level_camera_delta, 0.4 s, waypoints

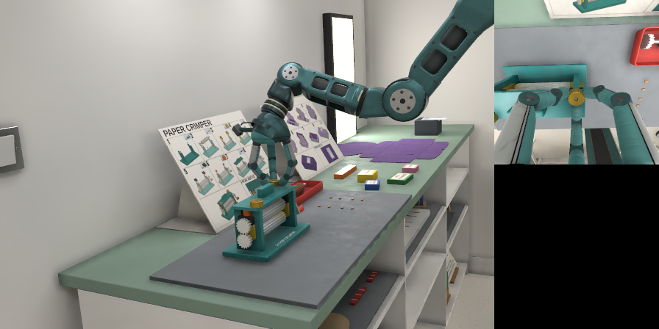R 44 281 1223, 1 100 0, 87 -1 49, 27, tips 0 -23 152, 19 11 152, -18 11 152. Base. Camera 1277, -1 19 98, 100 7 0

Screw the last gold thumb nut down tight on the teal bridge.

R499500500500397500499t500500500i500500500m500500500
